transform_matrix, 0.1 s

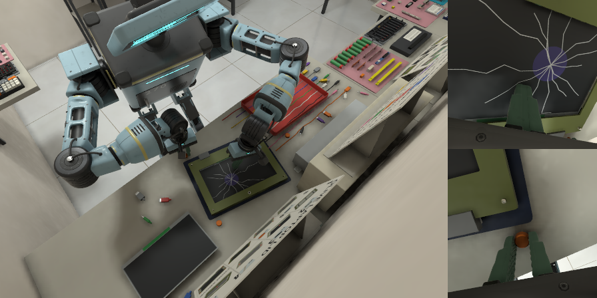R 369 -73 23, 1 0 -100, -9 -100 0, 19. L 519 68 29, -3 -34 -94, -8 -94 34, 0. Base. Camera 899 -174 907, -45 24 -86, 52 86 -4
right matrix: 0.996 -0.089 0.006 0.369 -0.089 -0.996 -0.003 -0.073 0.007 0.002 -1.000 0.023; gripper: 0.019
left matrix: 0.996 -0.085 -0.031 0.519 -0.090 -0.935 -0.342 0.068 0.000 0.344 -0.939 0.029; gripper: 0.000
base: 0.000 0.000 0.000

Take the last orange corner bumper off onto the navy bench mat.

right matrix: 0.996 -0.088 0.003 0.370 -0.088 -0.996 -0.001 -0.073 0.003 0.001 -1.000 0.014; gripper: 0.000
left matrix: 0.996 -0.082 -0.036 0.519 -0.089 -0.938 -0.336 0.069 -0.006 0.338 -0.941 0.017
